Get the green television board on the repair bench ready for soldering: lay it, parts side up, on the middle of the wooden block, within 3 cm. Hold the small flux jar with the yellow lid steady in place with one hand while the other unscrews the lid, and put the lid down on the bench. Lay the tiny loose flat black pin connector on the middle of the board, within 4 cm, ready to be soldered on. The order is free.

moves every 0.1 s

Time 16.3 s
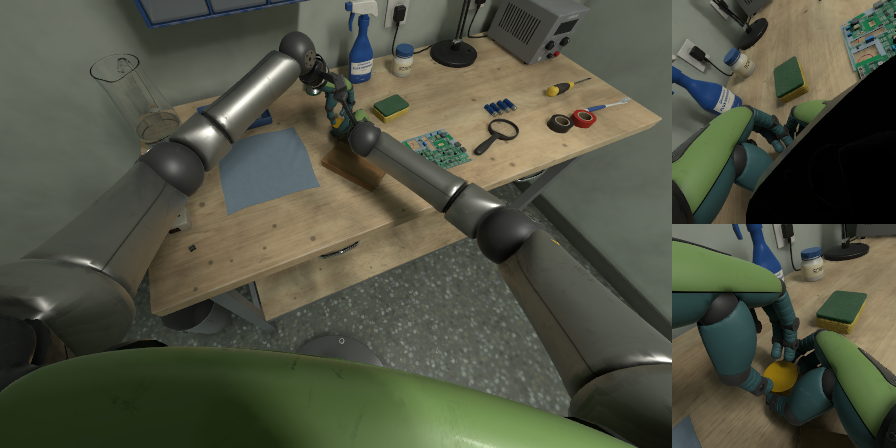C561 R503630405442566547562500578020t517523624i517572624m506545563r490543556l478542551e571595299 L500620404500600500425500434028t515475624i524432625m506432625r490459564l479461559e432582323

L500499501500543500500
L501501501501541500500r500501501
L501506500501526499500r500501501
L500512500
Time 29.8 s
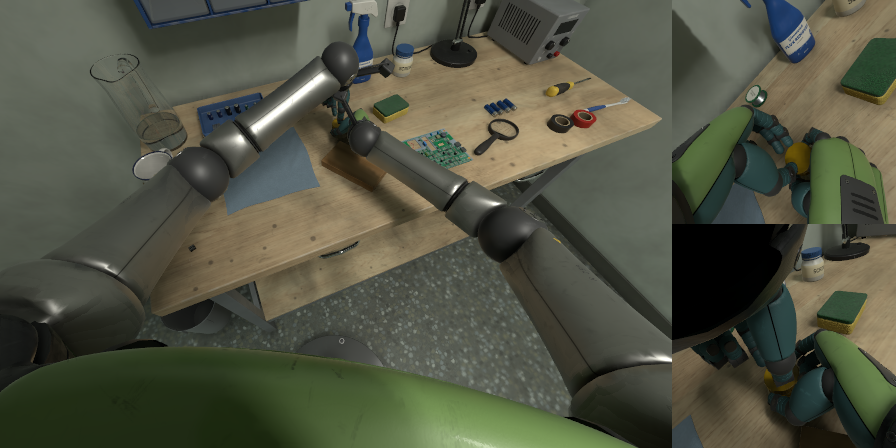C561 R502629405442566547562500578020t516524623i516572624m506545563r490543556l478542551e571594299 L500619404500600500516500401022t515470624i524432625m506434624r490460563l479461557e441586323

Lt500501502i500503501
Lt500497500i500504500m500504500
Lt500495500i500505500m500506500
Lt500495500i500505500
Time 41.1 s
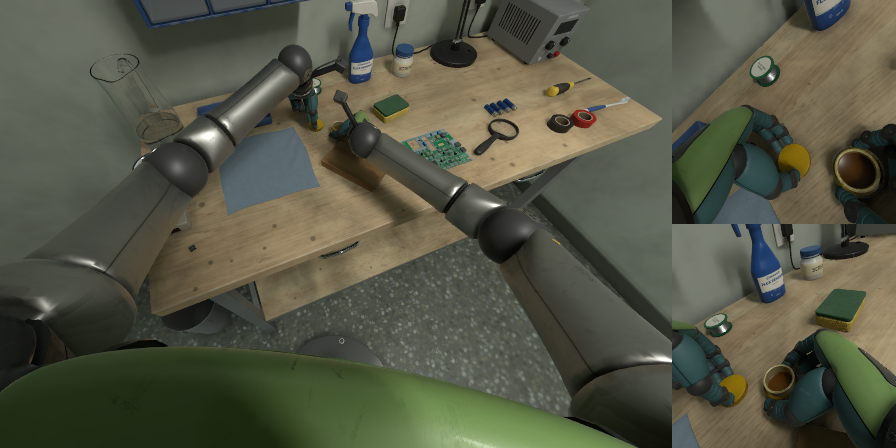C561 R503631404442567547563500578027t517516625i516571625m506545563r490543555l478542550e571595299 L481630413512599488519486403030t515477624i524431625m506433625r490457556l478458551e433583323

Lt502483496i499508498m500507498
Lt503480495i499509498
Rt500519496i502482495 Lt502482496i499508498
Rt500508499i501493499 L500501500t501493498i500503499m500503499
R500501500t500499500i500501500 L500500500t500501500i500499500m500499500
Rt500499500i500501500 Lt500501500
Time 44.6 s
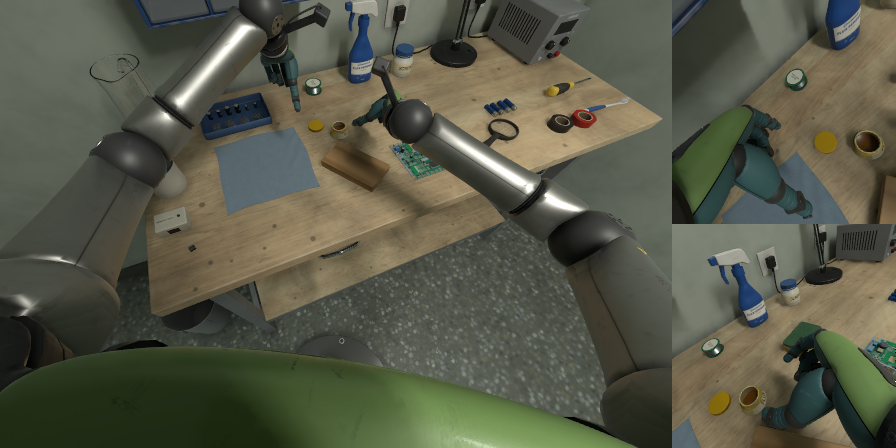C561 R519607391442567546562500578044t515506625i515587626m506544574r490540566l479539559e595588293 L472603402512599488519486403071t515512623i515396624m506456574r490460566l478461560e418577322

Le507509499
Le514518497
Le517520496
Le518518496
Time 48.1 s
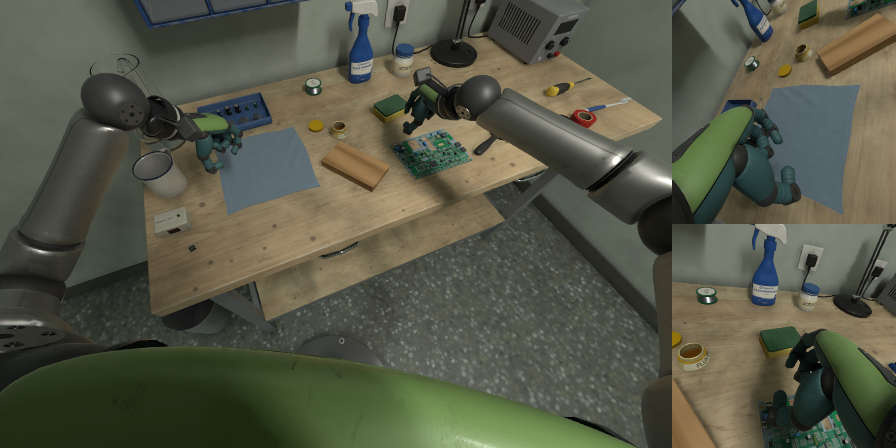C561 R545612390461591516513488598018t517523607i517569608m506544574r490540566l479539559e611570290 L438609349503600495452497412018t517477607i517431608m506456574r490460566l478461560e380599275

R520503500499488489500t500501500 L473518456502514501500
R520504500498487489500t501504500i500498500 L473520457501513500500t501497500i500502500e484500440
R519506500498487489500t500501500 L473522458501513500500t500499499e496508440
R519508500499487489500t501504498i501495498m500500498r500500499l500501499 L473524457501513501500t500495498i500505498m500500498r500499498l501500498e504511439
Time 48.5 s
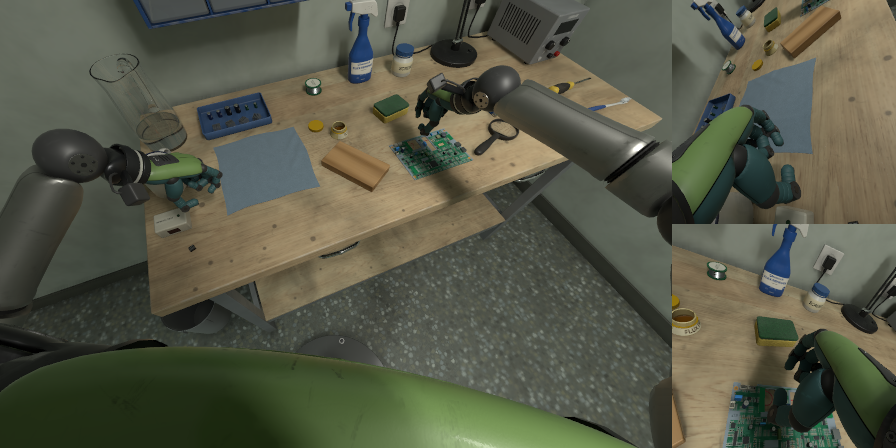C561 R554615390474596508492490599015t517525607i517567608m506544574r490540566l479539559e613566290 L427617330502600498435499424015t517475606i518434608m506456574r490460566l478461560e373599248

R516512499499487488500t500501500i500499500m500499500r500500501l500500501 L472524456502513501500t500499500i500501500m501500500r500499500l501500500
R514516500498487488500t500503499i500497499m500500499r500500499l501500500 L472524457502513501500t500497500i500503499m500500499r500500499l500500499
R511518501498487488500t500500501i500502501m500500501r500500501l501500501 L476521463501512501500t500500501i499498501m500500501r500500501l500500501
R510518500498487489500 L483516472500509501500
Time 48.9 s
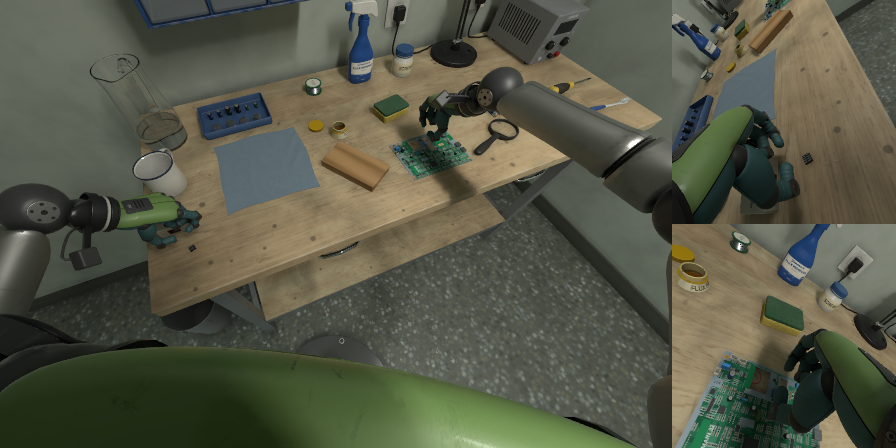C561 R561622390491600502471495596011t517528606i518565607m506543574r490540566l479539559e612565291 L416626313501600500422501437012t517473606i518435607m506456573r490460565l479461559e378603223

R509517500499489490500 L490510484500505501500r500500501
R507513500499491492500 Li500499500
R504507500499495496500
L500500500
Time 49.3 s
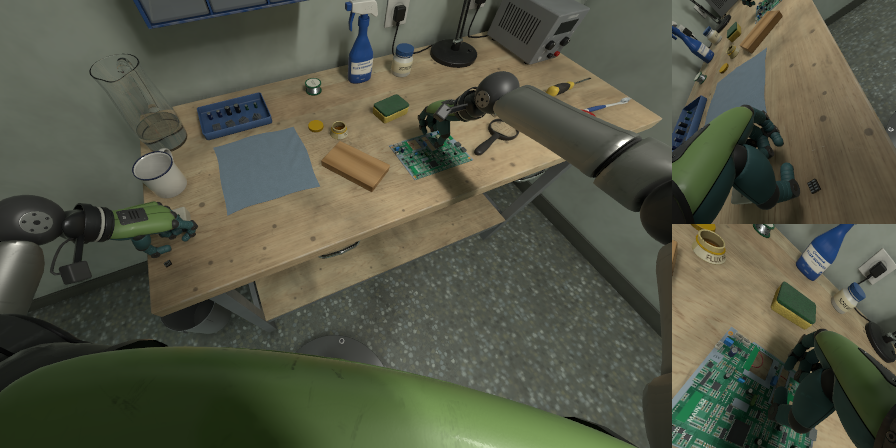C561 R563626390500600500460500592012t517527606i518566608m506543574r490540567l479539560e609566292 L414628310500600500420500439013t517473606i517434608m506456574r490460566l479461560e380603218

R500500500
hold
L499500500
L493500493
L485500484
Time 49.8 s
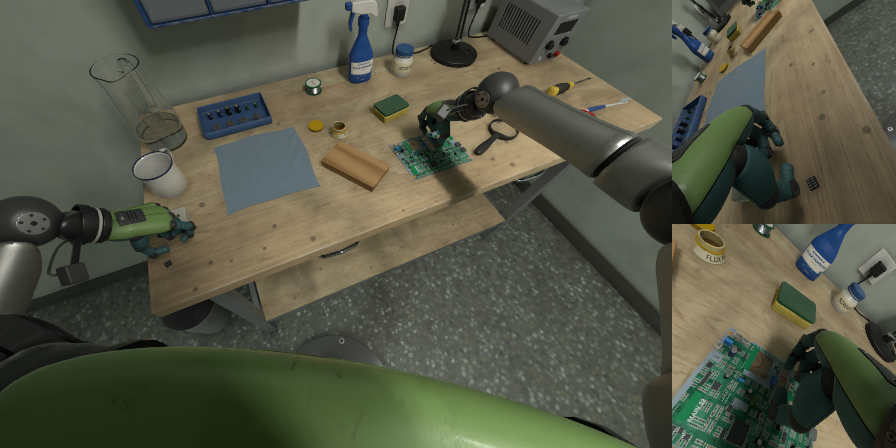C561 R563626390499600500461500592012t517527606i518566608m506543574r490540567l479539560e609566292 L413628309500600500420500439013t517473606i517434608m506456574r490460566l479461560e380602217

L482500481
L483501482
L489500489
L496500496
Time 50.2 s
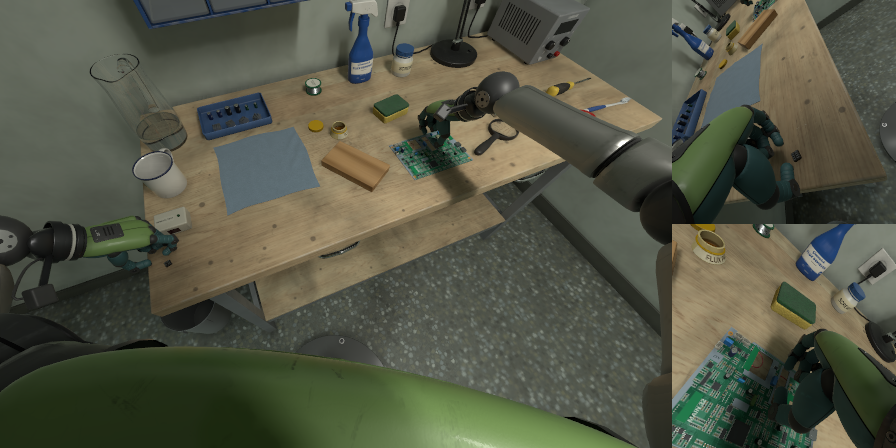C561 R563626390499600500461500592012t517527606i518566608m506543574r490540567l479539560e609566293 L406628302500600501421500439013t517473607i517434608m506456574r490460566l479461560e383602209

hold
hold
R500508500 L503508502
R500515500 L505515504
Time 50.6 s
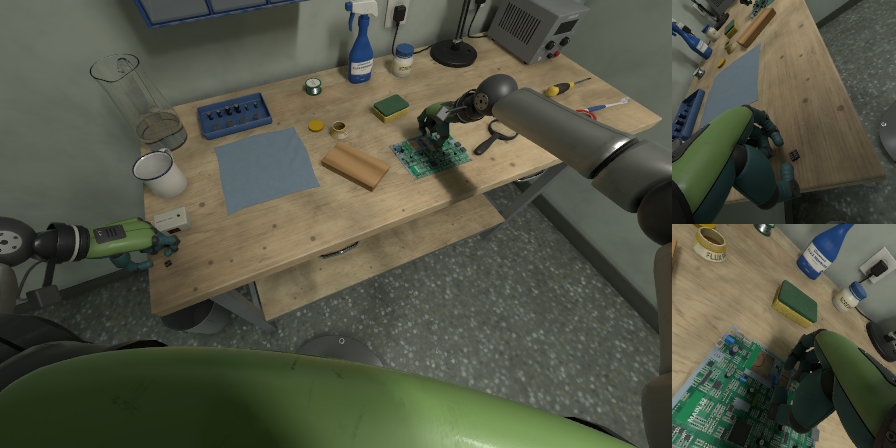C561 R563629390499600500461500592012t517527607i518566608m506543574r490540567l479539560e609567293 L407630302500600500420500439013t517473607i517434608m506456574r490460566l479461560e384602209

R500516500e498504501 L504515504
R500512500 L503512502
R500509500 L501510501
R500509500 L501509500
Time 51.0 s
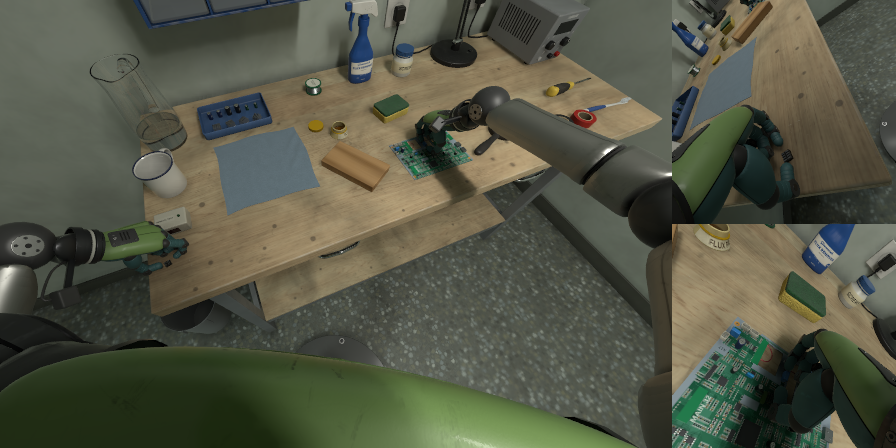C561 R563634390499600500461500592012t517527607i518566607m506543574r490540567l479539560e608569293 L408635303500600500420500439013t517473606i518434607m506456574r490460566l479461560e385603209

R500505500 L500506500
Ri499501501
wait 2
Rt500505500i500496501 L500504500t500496501i500504501
R500502500 L500503500
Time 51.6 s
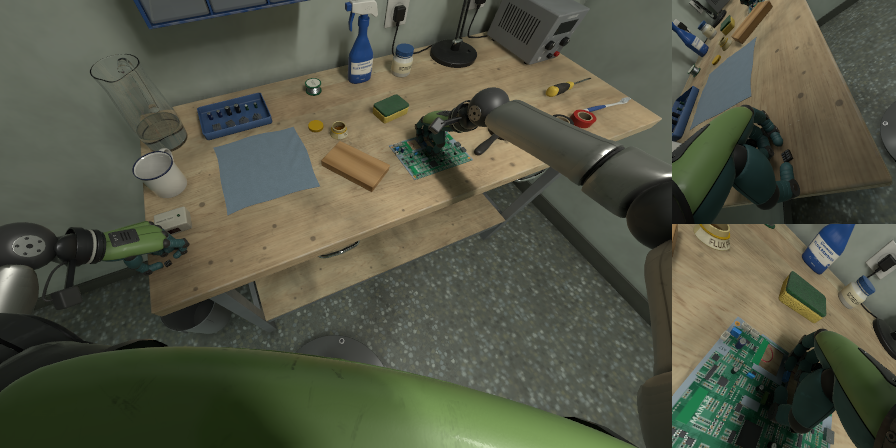C561 R563634390499600500461499592011t517528607i518565607m506543574r490540567l479539560e608569293 L408635303500600501421500439012t517472606i518434607m506456574r490460566l479461560e385603209

Ri500496501
Rt500502500i500501500 Lt501497501i501504501
Rt500502500 L499503499
Rt500502500i500502500 Li500504501
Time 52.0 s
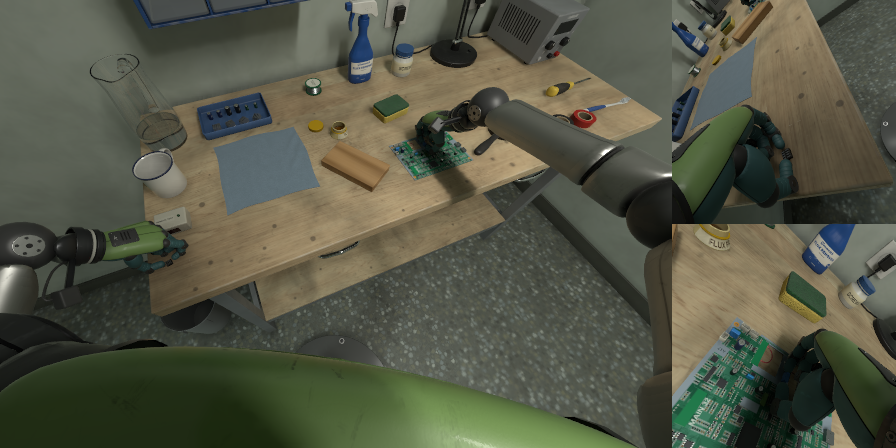C561 R563634390499600500461499592005t517533606i518563607m506543574r490540567l479539560e608569293 L408635303500600501420500439006t517469606i519439607m506456574r490460566l479461560e385603209

Rt500502500 L500503499t500497500i500504500
Rt500503500 Lt500497500i500504500
Lt500497500i500504500
R501502499 Lt500500499i500501499
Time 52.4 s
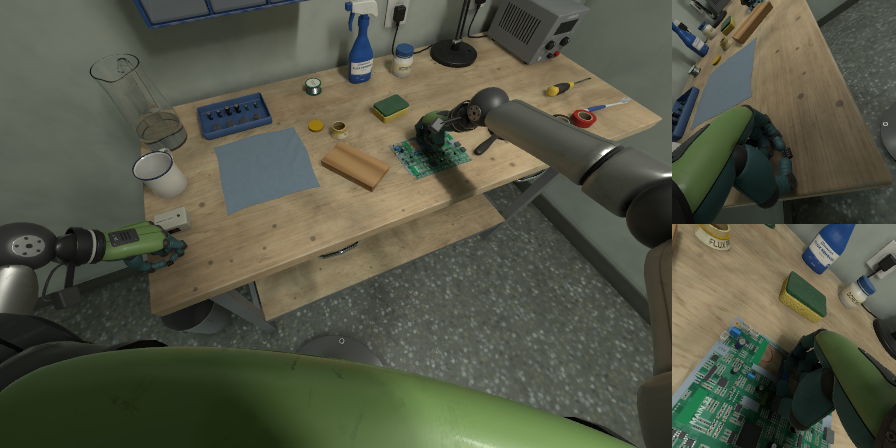C561 R563634390499600500461499592002t517536606i518564607m506543574r490540567l479539560e608569293 L408635303500600501421501439002t517466606i518442607m506456574r490460566l479461560e385603209

Rt500501500 Lt501496498i501504498m500500498r500500498l500500498
Rt500501500 Lt501493496i501507496m500500497r500500497l501500497
Rt500493500i499501500 Li501508497m500500497r500500497
R500499500t500489501i499502501 Lt501492497m500500497r500500497l501499497
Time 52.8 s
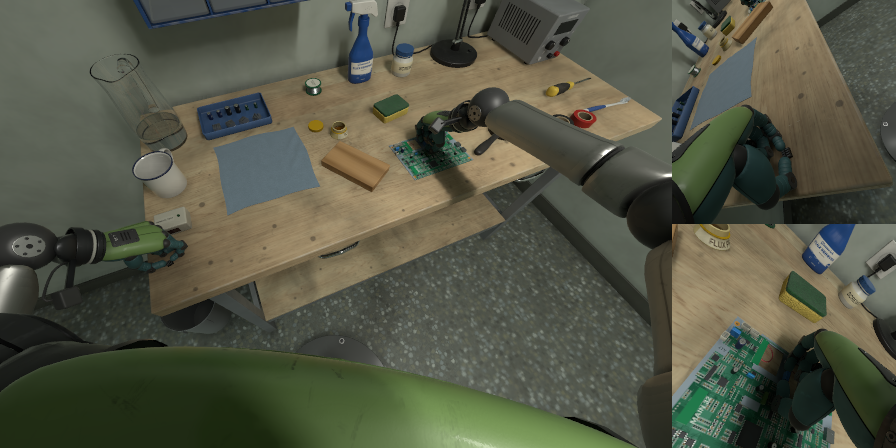C561 R563634390499600500461500592005t517534606i518564607m506543574r490540567l479539560e608569293 L408635303500600501420501439002t517466606i518442607m506456571r490460563l479461557e385603209

R500496500 Lm500500497r500500497
R501496499t500496500 Lm500500497r500500497l500500498
R501498498t500501499 Lt501492496m500500497r500500497l500500498
hold
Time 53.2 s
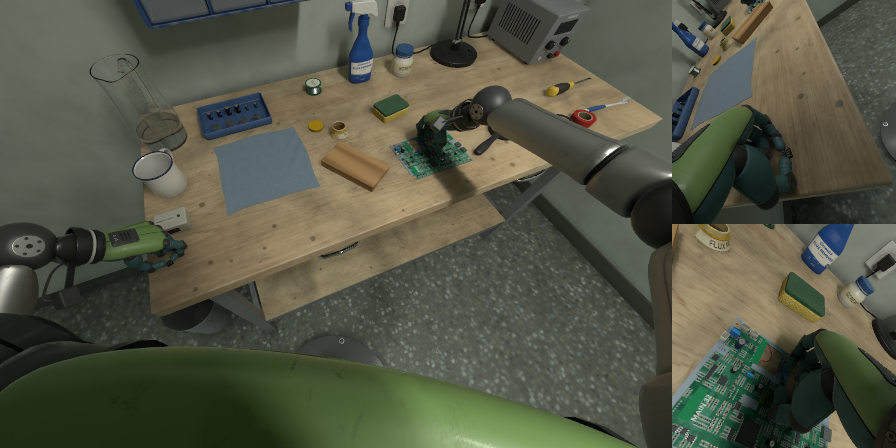C561 R563633389499600500461500592012t517528606i517566608m506543574r490540567l479539560e609569292 L408635303500600501420501439002t517466606i518442607m507456567r490460559l479460554e385603209

Lm500500497r500499497l500499498
R500503500i500499499
R500506500
Lm500499498r499499499l500499498
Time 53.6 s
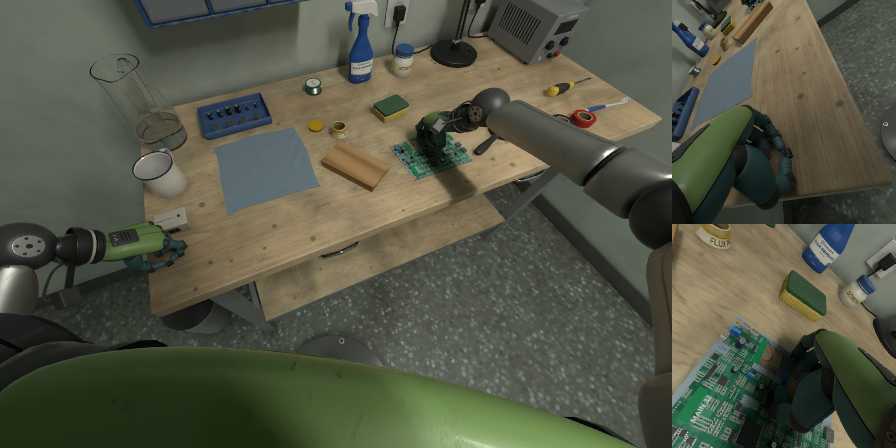C561 R564634389499600500461500592011t517529606i518565607m506543574r490540567l479539560e609569292 L408635303500600501420501439002t517466606i518442607m507456565r490459557l479459552e385603209

hold
Ri500500501
R500502500 Li502509496r500498499
Rt500502500i500498501
Rt500505500i500496500
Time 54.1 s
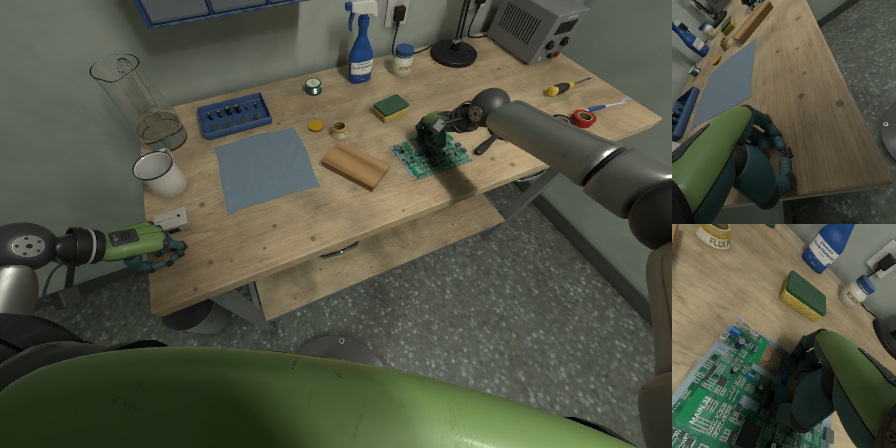C561 R563634389499600500461499592009t517530606i518564607m506543574r490540567l479539560e609569292 L408635303500600501421501439002t518466606i519442607m507455563r490457556l478458551e385603209

Ri500496500
Ri500496500
Rt500502500i500501500
Rt500502500i500502501
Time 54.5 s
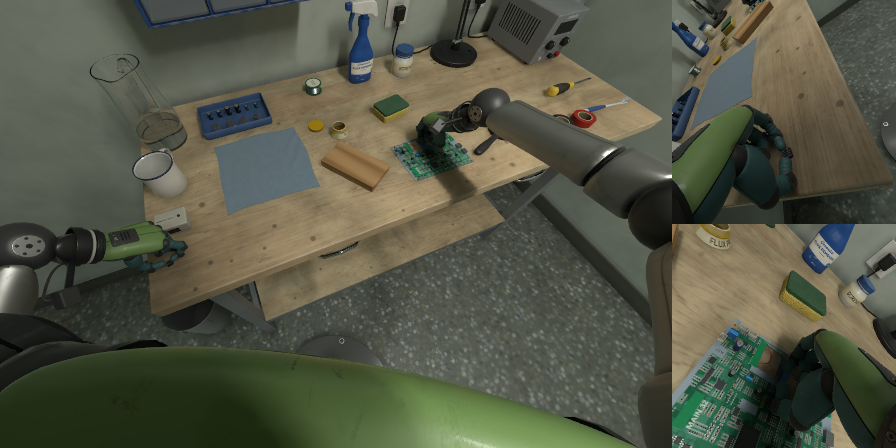C561 R563634389499600500461499592003t517534606i518560607m506543574r490540567l479539560e609569292 L408635303500600501421501439002t518466606i519442607m507455563r490457556l478458551e385603209

Rt500498500i500500501
Rt500500498i500496499m500500499r500500498l500500499
Rt501504497i501493497m500500497r500500497l500500497
Rt501507496i501492496r500500497
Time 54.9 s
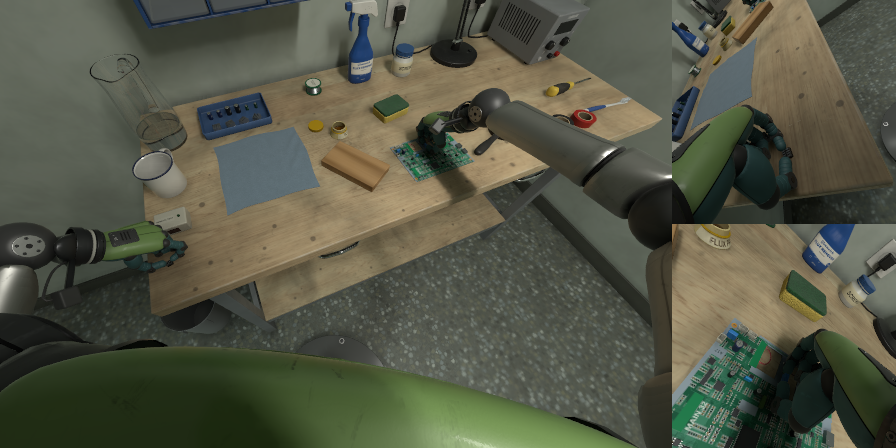C561 R563634389499600500461500592002t518534605i518559606m506543572r490540564l479539558e608570292 L408635303500600501421501439002t518466606i519442607m507455563r490457556l478458551e385603209

Rt501507497i501493497m500500497r500500497l501500497
Rt501508497i501492497m500500497r500500497
Rm500500497r500500497l501501498
Rm500500497r500500497l500500498
